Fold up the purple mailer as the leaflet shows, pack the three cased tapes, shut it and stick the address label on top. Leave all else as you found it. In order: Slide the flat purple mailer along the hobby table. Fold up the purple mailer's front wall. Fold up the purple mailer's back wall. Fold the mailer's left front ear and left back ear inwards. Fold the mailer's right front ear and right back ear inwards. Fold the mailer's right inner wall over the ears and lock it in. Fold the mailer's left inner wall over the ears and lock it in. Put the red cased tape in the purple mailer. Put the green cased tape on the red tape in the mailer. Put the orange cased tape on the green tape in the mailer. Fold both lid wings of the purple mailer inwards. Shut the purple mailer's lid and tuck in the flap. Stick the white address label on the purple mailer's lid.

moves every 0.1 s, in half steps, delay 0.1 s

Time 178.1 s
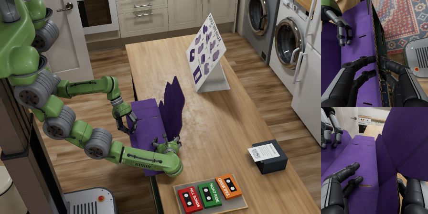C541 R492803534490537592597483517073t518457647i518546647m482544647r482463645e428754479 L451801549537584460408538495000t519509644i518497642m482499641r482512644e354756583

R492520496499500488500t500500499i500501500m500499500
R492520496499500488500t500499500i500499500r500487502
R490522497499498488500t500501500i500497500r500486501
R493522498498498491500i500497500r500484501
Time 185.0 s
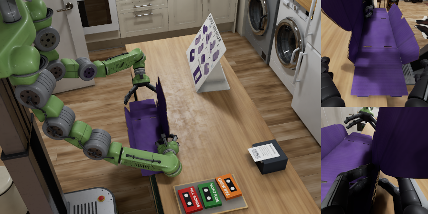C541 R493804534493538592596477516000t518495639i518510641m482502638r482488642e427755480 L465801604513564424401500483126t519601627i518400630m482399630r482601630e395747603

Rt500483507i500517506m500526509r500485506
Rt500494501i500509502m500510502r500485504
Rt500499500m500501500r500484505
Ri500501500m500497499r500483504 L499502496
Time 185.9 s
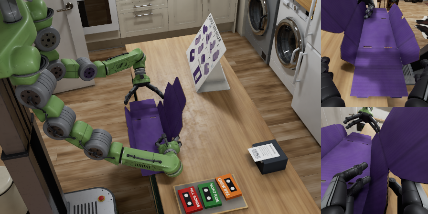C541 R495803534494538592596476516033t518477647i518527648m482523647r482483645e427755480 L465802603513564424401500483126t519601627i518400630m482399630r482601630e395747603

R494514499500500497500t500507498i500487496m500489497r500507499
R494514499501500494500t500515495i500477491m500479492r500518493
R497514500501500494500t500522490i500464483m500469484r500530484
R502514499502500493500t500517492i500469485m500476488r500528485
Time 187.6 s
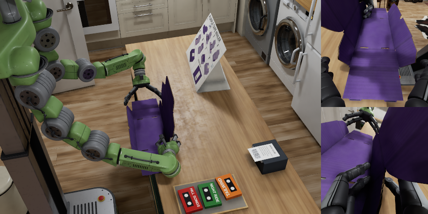C541 R495803534498537593593467516020t518483646i518520648m482516647r482485646e425757480 L465802601513564424401500483126t519601627i518400630m482399630r482601630e395748601

Ri500492497r500494502 L498514464
Ri500491497 L499514466
Rr500494503 L500512473500502500500t500499501i500500501m500501501r500499501
Ri500491497r500493503 Lt500495504i500508506m500507506r500493506
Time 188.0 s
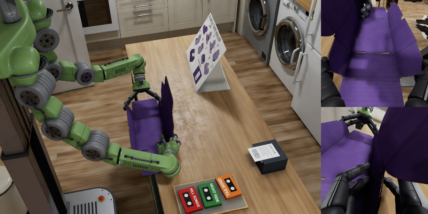C541 R495803534498537593593467516019t518483646i518518647m482516647r482484646e425757480 L464805594512564424401500484126t519601627i518400630m482399630r482601630e393750598

L501502494t500496503
L500500500m500506504r500494504
Ri500492497 L500500500t500497502i500504503m500504503r500496503
Rr500493503 L500500500t500497503i500503502m500504502r500496502
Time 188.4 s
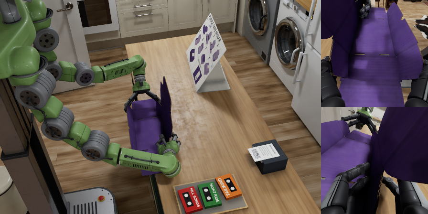C541 R495803534498537593593466516017t518483646i518517647m482516647r482484646e425757480 L464805593512564424401500485126t519598630i518405634m482406635r482593635e393750598

Ri500493497 L501498502t500496502i500503501
Rr500492503 L502498503t500497502m500503501r500497501
L501498502t500493505i500508504m500508503r500492503
L501498502t500493505i500508504m500508503r500492503
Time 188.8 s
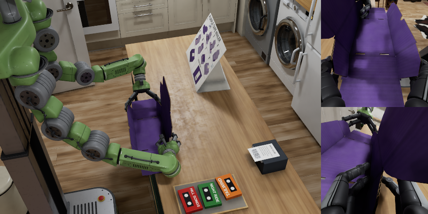C541 R495803534498537593593466516017t518483646i518516647m482516647r482484646e425757480 L465804594511564424401500485126t519594632i518408635m482411637r482589637e393750598

L501498502t500493505i500509505m500508504r500492504
L501498502t500494504i500509504m500507503r500493503
Ri500494497 L501500502t500494503i500509504m500508503r500492503
Rr500492503 L501500502t500494504i500510505m500509504r500491504
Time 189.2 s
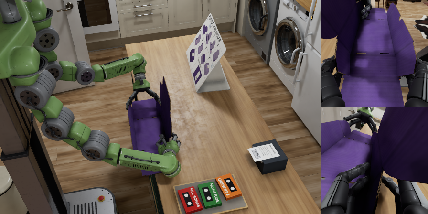C541 R495803534498537593593466516017t518483646i518516646m482516647r482484646e425757480 L465803595511564424401500485126t519586638i518417640m482421642r482579642e394749599

L500498500t500487508i500516508m500515507r500485507
L500498500t500487508i500517508m500515507r500485507
Ri500495498r500491503 Lt500483508i500522509m500519507r500481507
L502502499t500485506i500521507m500517505r500483505
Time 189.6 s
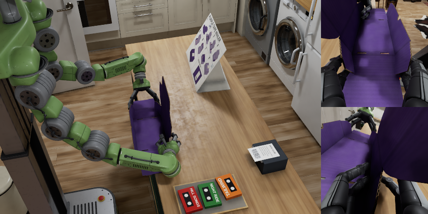C541 R495803534498537593593466516016t518483646i518516646m482516647r482484646e425757480 L465803596511564424401500485126t519577644i518427645m482433648r482566648e394749599

Lt500486504i500520505m500516503r500484503
Lt500486503i500519502m500515501r500485501
Ri500496499 L501502494t500487502i500517500m500512499r500487499
L502502493t500488500i500515498m500510498r500490498
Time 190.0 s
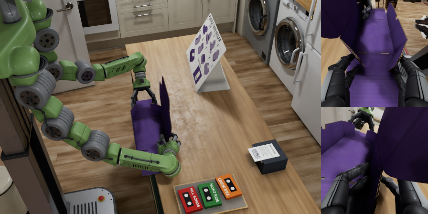C541 R495803534498537593593466516016t518483646i518516646m482516647r482484646e425757480 L465803596511564424401500485094t519560650i518449652m482455652r482545652e394749599

Rr500491504 L502502493t500491499i500508498m500503498r500497498
Ri500496499 L502502493t500496497i500500497m500495497r500505497
L502502493t500495498i500506497m500503497r500497497
Rr500490503 Lt500500501i500502500m500502500r500498500
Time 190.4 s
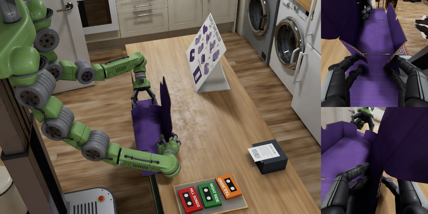C541 R495803534498537593593466516017t518483646i518517647m482516647r482484647e425757480 L465803595511564424401500485079t518552648i518457649m482459649r482541649e394749599

L502502493t500504502i500498502m500500501r500500501
Lt500506502i500495503m500496502r500504502
L501504492t500505501i500495502m500495501r500505501
Lt500503500i500496501m500496500r500504500
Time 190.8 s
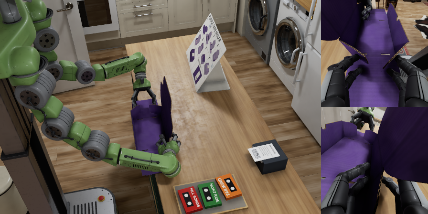C541 R495803534498537593593466516017t518483646i518517647m482516647r482484647e425757480 L466803595511564424401500485085t518556650i518455650m482460650r482540650e394749599

Lt500507499i500486499m500495498r500505498
Lt500491497i500494497m500496497r500504497
Li500498498
Rr500490503 Lt500488498i500506498m500500498r500500498
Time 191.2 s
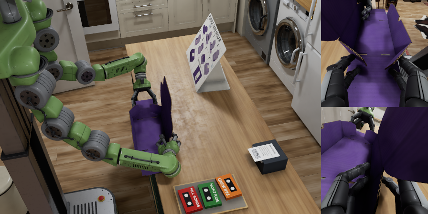C541 R495803534498537593593466516017t518483646i518517647m482516647r482484647e425757480 L466803594511564424401500485101t518562649i518445650m482455649r482545649e394749599

Lt500491499i500507499m500504499r500496499
Lt500492500i500508499m500505499r500495499
Lt500494500i500505500
L501502494t500501500i500500501m500499500r500501500
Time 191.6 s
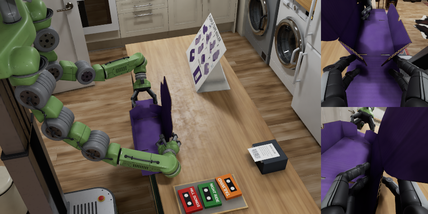C541 R495803534498537593593466516017t518483646i518517647m482516647r482484647e425757480 L466803594511564424401500485083t518549647i518450648m482457647r482543647e394749599

L502502489t500502500i500499500m500499500r500501500
L502502486t500502500i500499500m500498500r500502500
L502504486t500499500i500501500m500500501r500500501
L502504486t500499500i500501500
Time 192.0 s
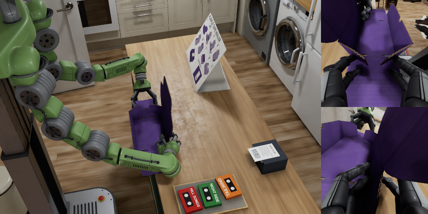C541 R495803534498537593593466516017t518483646i518517647m482516647r482484647e425757480 L466803593511564424401500485084t518550647i518450648m482457647r482543647e394749598

Rr500489503 L502504483t500496500i500498499m500498500r500502500
L502504483t500496500i500501499
L503504480t500495500i500503499m500499499r500500499
L504504475
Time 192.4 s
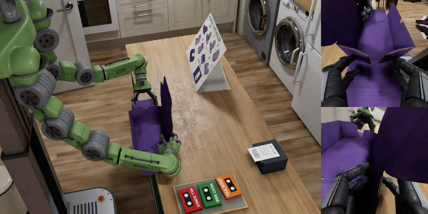C541 R495803534498537593593466516017t518483646i518517647m482516647r482483647e425757480 L466803591511564424401500485081t518547647i518450647m482456647r482544647e393749597

R496518501 L504506469t500496500i500504500m500502500r500498500
L505506466i500505500
L505506464t501500500i500504500m500499500r500502500
L504504462t501502500i500503500
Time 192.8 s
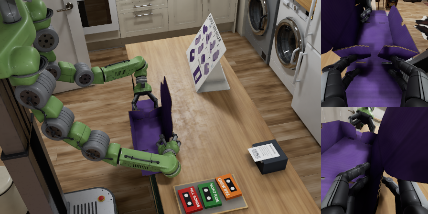C541 R495803534498537593593466516017t518483646i518517647m482516647r482483647e425757480 L467803585511564424401500485073t518543647i518454647m482457647r482543647e392750594

L504504462t501503500i500501500m500497500r500503500
Ri500495498 L505502466t500505500i500497500m500496500r500504500
L505502466t500504500i500497500m500498500r500502500
L504502472t500507500i500492500m500495500r500505500
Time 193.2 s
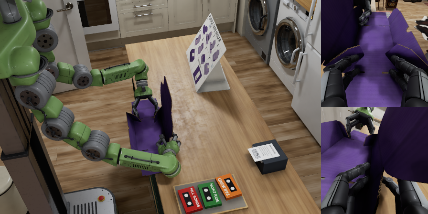C541 R495803534498537593593466516017t518483646i518517647m482516647r482483647e425757480 L468804579511564424401500485074t519546647i518456647m482454647r482546647e392751592

L503504478t500505500i500494500m500498500r500502500
L504504485t500508500i500490500m500494500r500506500
L502502489t500503500i500495500m500499500r500501500
Ri500494498 L500500500m500499500
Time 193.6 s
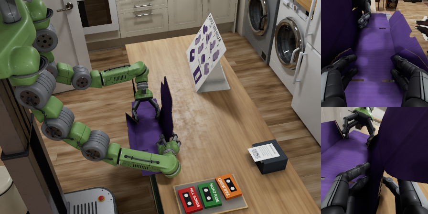C541 R495803534498537593593466516018t518483646i518517647m482516647r482483647e425757480 L468804574511564424401500485090t519554647i518448647m482450647r482551647e391751591

L497500510t500495500m500502500r500498500
L496502518t500494500i500503500m500504500r500496500
L497502522t500494500i500506500m500505500r500495500
L498500527i500504500m500505500r500495500
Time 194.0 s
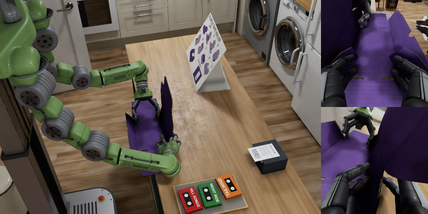C541 R495803534498537593593466516018t518483646i518517647m482516647r482483647e425757480 L468803577511564424401500485086t519550647i518448647m482451647r482549647e391751592

L496498531t500496500i500504500m500505500r500495500
L495498534t500499500i500504500m500505500r500495500
L495500534t500497500i500506500m500505500r500495500
L495498534m500505500r500495500
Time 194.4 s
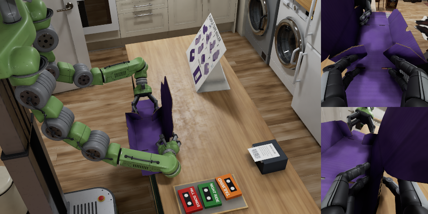C541 R495803534498537593593466516018t518483646i518517647m482516647r482483647e425757480 L467803585512564424401500485074t519545647i518455647m482458647r482542647e393750595

Ri500493498 L495498534t500496500i500505500
L497500520t500495500i500505500
L499502506t500499500i500501500
Lt500488498i500517497m500518497r500482497
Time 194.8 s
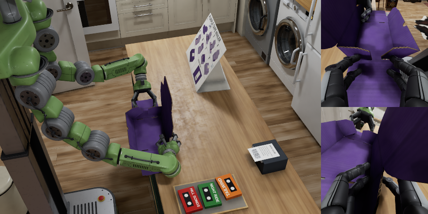C541 R495803534498537593593466516017t518483646i518517647m482516647r482483647e425757480 L466802591512564424401500485065t519541647i518460647m482461647r482539647e393749597

Lt500498500i500501500m500501500r500499500
Lm500497500r500503500
Li500493501
hold
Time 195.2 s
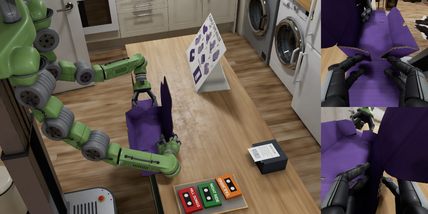C541 R495803534498537593593466516017t518483646i518517647m482516647r482483647e425757480 L466802591511564424401500485055t519536646i518465647m482466646r482534646e393749597

L503502498
hold
hold
hold
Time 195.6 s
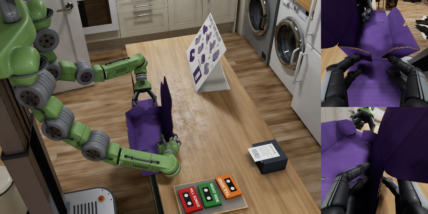C541 R495803534498537593593466516017t518483646i518517647m482516647r482483647e425757480 L467802591511564424401500485059t519538647i518462647m482462646r482538646e394748597

L495484506498500501500t500495500i500505500m500505500r500495500
Ri500494498 L489466516494498499500m500506500r500492500
L489458506483498498500t500495500i500505500m500505500r500495500
L489456488469500496500t500495500i500505500m500505500r500495500
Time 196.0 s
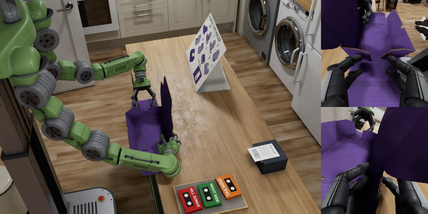C541 R495803534498537593593466516017t518483646i518516647m482516647r482483647e425757480 L465797593513562422401500484052t519534647i518466647m482466646r482533646e393746598

L490456477464502495500t500495500i500505500m500505500r500495500
L490458473464500495500t500495500i500505500m500505500
L490464467464500495500t500494500i500506500m500505500r500495500
L492472459461500494500t500494500i500506500m500505500r500495500
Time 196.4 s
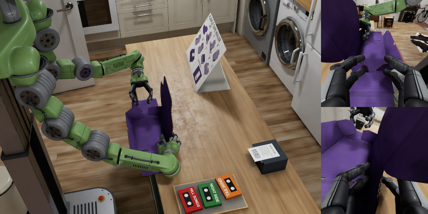C541 R495803534498537593593466516017t518483646i518516647m482516647r482483647e425757480 L463787590514542411401500484042t519529647i518470647m482471646r482528646e392744599

L495486446464502495500t500494500i500506500m500505500r500495500
L499498436466502495500t500494500i500506500m500505500r500495500
L501506434469500496500t500496500i500505500m500505500r500495500
L501510442475500496500t500499500i500502500m500501500r500499500
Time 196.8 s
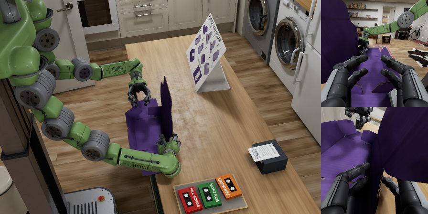C541 R495803534498537593593466516017t518483646i518516647m482516647r482483647e425757480 L462782577515514402401500485026t519520647i518478647m482477646r482522646e392745597

L503520460484500499500t500493498i500509497m500509498r500491498
L508526481t499500500i500501500m500502500r500498500
L515524494t500501500
L519520498
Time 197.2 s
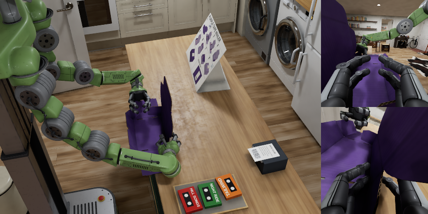C541 R495803534498537593593466516017t518483646i518516647m482516647r482483647e425757480 L463785571515504401401499485016t518516646i518484645m482483646r482517646e393748596

Ri500495498 L520518500502500499500
L519520498r500501500
Rr500490503 L515522496r500502501
L509522496
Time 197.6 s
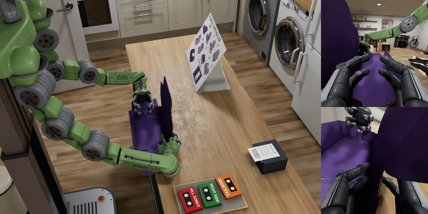C541 R495803534498537593593466516017t518483646i518517647m482516647r482483647e425757480 L467788572515504401401500485022t519519646i518481647m482481646r482518646e399748599

L502520493
Ri500495498 L497518492
Lr500501500
Lm500498501
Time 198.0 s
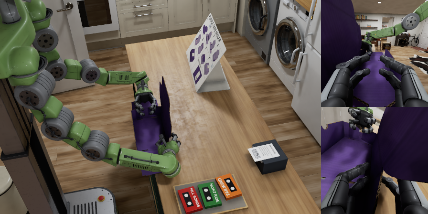C541 R495803534498537593593466516017t518483646i518516646m482516647r482484647e425757480 L469789572516506401401501484022t519519646i518481647m482482646r482519647e401748600

hold
R497516500t500497500i500499498m500503500r500486502 Lm500497501
R497506490t500496500i500501499m500504500r500484502
R498496474t500498500i500500499m500503500
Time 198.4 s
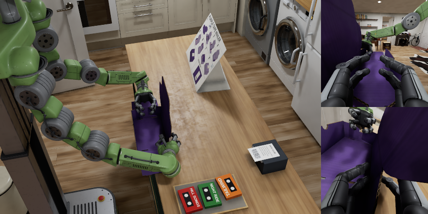C541 R494803534498537593593466516020t518481647i518517646m482518647r482482647e425757480 L470790573516507401401501484022t519519646i518481647m482481647r482519647e400748599

R503494448t500496500i500504499m500505500r500482501 Lm500498500r500502499
R509498426t500497500m500503500
R512500413t500494500i500507500m500506500r500493499
R512500413t500496500m500504500r500502499
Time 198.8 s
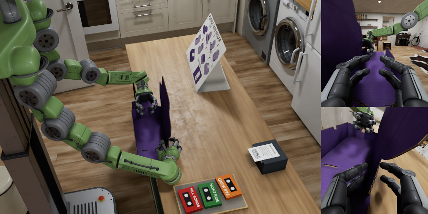C541 R495801520498536593593466515029t518477647i518522645m482523647r482465648e427755474 L470790573516507402401501484022t519519646i518481647m482481647r482519646e400748599

R510500420497500502500t500494500i500508501m500506500r500503499
R501500429492502506500i500505501r500505499 Lr500502501
R479496448484502515500t500495500i500506501m500506500r500501500 Lm500498499e510510517
R456494471472504523500i500503501m500504500r500501500
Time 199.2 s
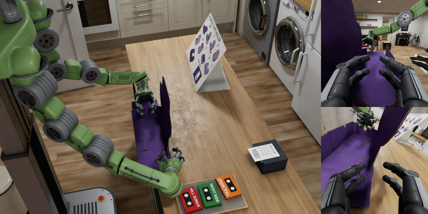C541 R494800505497542591595472516043t518470647i518529646m482529647r482469647e428752468 L470789572516507402401502484022t519519646i518481647m482481647r482520646e400749599

R446492485468506527500t500495500i500505500m500506500r500497500
R444494492469506528500t500498500i500503500m500503500r500498500
R452494493474504525500t500496500i500505500m500504500r500496500 Lr500500501
R464496492478502521500i500503500m500503500 Lm500499501r500500501
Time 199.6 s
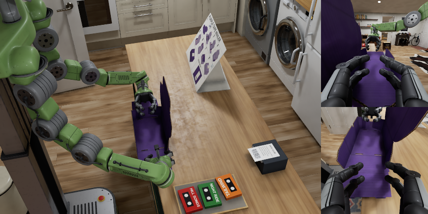C541 R483799502492559580598492515050t518467647i518533647m482533647r482467647e418753472 L470789573516507401401502484022t519519646i518481647m482480646r482520647e400749599

R481500494488500514500 Lr500499500
Lr500500499
hold
hold
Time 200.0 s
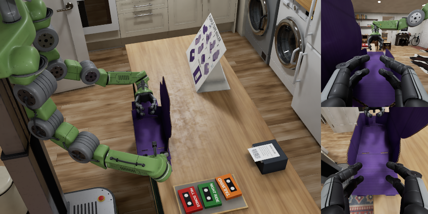C541 R479798502488564576599500515055t518464647i518536647m482536647r482464647e415752474 L470789573516507401401502484022t519519646i518481647m482480647r482518647e400749599

R502502499500500500500 Lm500499500
Lm500499500
Rt500496501i500504501m500504501r500496501 Lm500500501r500502500
Rt500479501i500521501m500521501r500479501 Lm500500501
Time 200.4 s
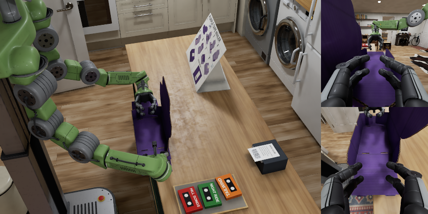C541 R479798502488564576599500515057t518464647i518536647m482536647r482464647e415752474 L470789573516507401401502484022t519519646i518481647m482480647r482518646e400749599

Rt500457495i500545495m500544495r500455495 Lm500501500
Rt500447484i500555485m500553486r500444484 Lm500500499
Rt500458481i500546480m500547480r500454480 Lr500502501
Rt500476485
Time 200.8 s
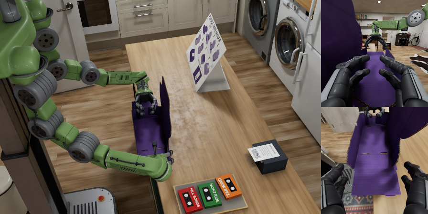C541 R479798502488564576599500515126t518410635i518591637m482590637r482409637e415752474 L470790573516507401401502484022t519519646i518481647m482482646r482519646e400749599

Rt500489492r500489492
Lm500498500
Rt500496495m500501499
Rt500499498i500503498
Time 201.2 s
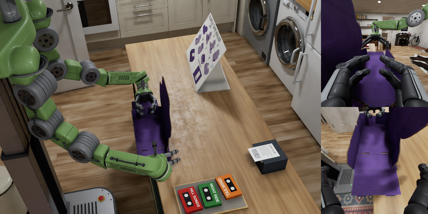C541 R479798502488564576599500515126t518399628i518599631m482602628r482398629e415752474 L470790573516507401401502484022t519519646i518481647m482482646r482520647e400749599

Lm500498500
R500508507t500500499i500499501m500499501r500501501
R498516524t500507505i500488509m500490508r500510508 Lm500498501
R496520535t500502502i500498502m500497502r500503502 Lr500500499
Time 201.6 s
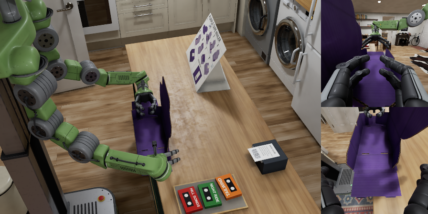C541 R479799504488564576599501515126t518401628i518598632m482600630r482400631e414753475 L470789573516507401401502484022t519519646i518481647m482481646r482520647e400749599

R497520540t500506506i500496502m500496502r500504502 Lm500498501
R496520538t500504504i500498500m500493503r500506503
R496518535t500506505i500493504m500496502r500503502
R496514525500500497500t500506504i500491505m500496502r500504502 Lm500499500
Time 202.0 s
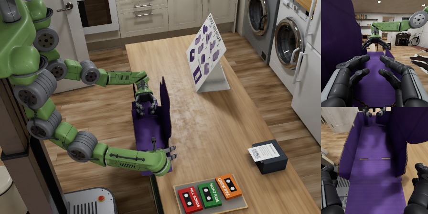C541 R478803513488564576599500515126t518407634i518593635m482593635r482407635e412755478 L470789573516507401401502484022t519519646i518481647m482480647r482518646e400749599

R498508511t500506504i500497502m500496503r500503501 Lr500502501
Rt500505503i500494504m500490506r500508505
Rt500503502i500495503m500494504r500506504
R504502495t500502503i500494504m500495504r500506505
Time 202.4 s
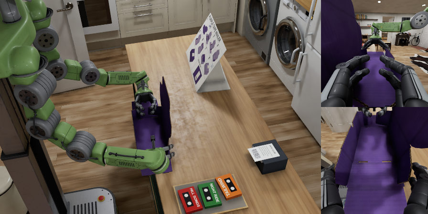C541 R478803515489564576599499515126t518413638i518587639m482587638r482412638e411756479 L470789573516507401401502484022t519519646i518481647m482480647r482519647e400749599

R502500493t500502502i500495503m500497502r500504503 Lm500499499
R502500493t500507505i500496503m500496503r500505503
R502502493i500496503m500495504r500506504
R502502493t500510506i500496503m500495503r500506503 Lm500499500
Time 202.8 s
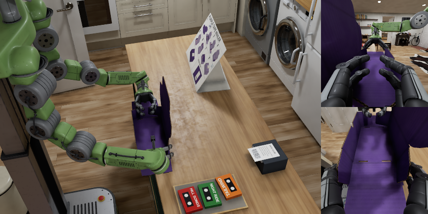C541 R478803514489564576599499515126t518419643i518581643m482582642r482419642e411756478 L470789573516507401401502484022t519519646i518481647m482481646r482519647e400749599

R502500493t500498498i500494503m500494503r500505503
Ri500493503m500492503r500506503
R502502496i500493502m500495502 Lm500499501
R502502496i500501500m500492502r500499500
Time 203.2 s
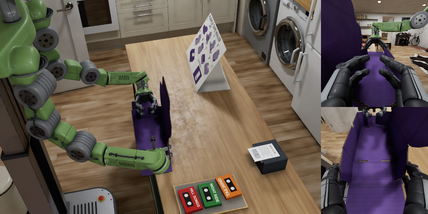C541 R478802513489564576599499515126t518417641i518575646m482574646r482424646e411755478 L470790573516507401401502484022t519519646i518481647m482481646r482519647e400749599

Rt500513506i500483505m500484505r500518505
R502504499t500523508i500468507m500470506r500533507
R501504502t500533508i500449504m500455503r500551504
R500504503t500521504i500464502m500469501r500535502
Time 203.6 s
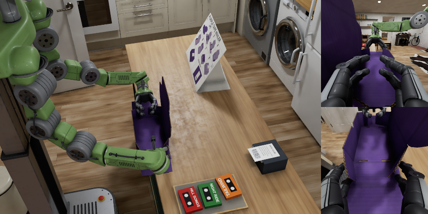C541 R478802514489564576599499515095t518439649i518549652m482546652r482452652e411755478 L470790573516507401401502484022t519519646i518481647m482481647r482519647e400749599

Rt500520502i500468498m500472498r500529498 Lm500498500
R501502502t500506501i500490500m500495500r500508500
R502502503t500511500i500475486m500477487r500524486
R502504503t500506500i500484489m500486490r500515489
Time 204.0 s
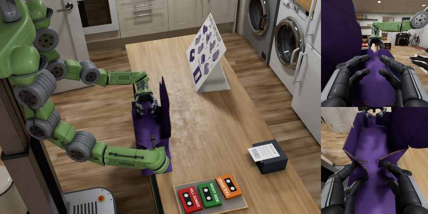C541 R478802514489564576599499515051t518453651i518520649m482520649r482480649e411756478 L470790573516507401401502484022t519519646i518481647m482481647r482519647e400750599

R500504503t500499499i500507497m500507497r500493497
Rt500490497i500539505m500538505r500461505
Rt500487496i500547505m500545504r500454504
R503504500t500489497i500542500r500467501 Lr500501500
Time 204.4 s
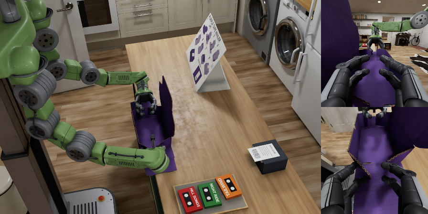C541 R478802515489564576599499515066t518450649i518531647m482534647r482467647e411756479 L470790572516507401401502484022t519519646i518481647m482481647r482519647e400750599

Rt500495499i500530496r500484499
Ri500521495
Rt500501500i500502499
Ri500492502 Lr500499500
